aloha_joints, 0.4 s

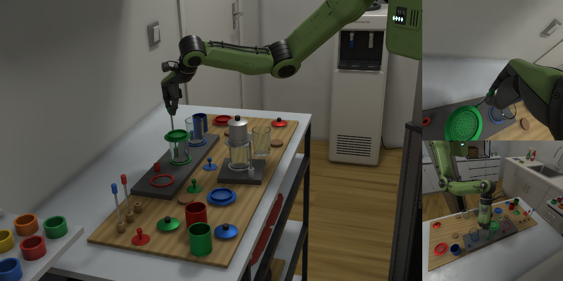R joints 24 37 84 -97 77, 521 -507 173, 10 3 -99, 5 -100 -2, 2, tips 16 34 124, 16 58 125, 7 44 68, -10 41 61. Torso joints 845. Base. Camera 1030 789 709, -40 -81 -42, -88 47 -6
[0.415, 0.638, 1.461, -1.686, 1.349, 0.02, 0.016, 0.034, 0.124, 0.016, 0.058, 0.125, 0.007, 0.044, 0.068, -0.010, 0.041, 0.061, 0.845, 0.000, 0.000, 0.000]

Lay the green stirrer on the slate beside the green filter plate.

[0.424, 0.620, 1.423, -1.700, 1.398, 0.00, 0.015, 0.038, 0.123, 0.016, 0.054, 0.124, 0.006, 0.044, 0.069, -0.010, 0.041, 0.061, 0.845, 0.000, 0.000, 0.000]
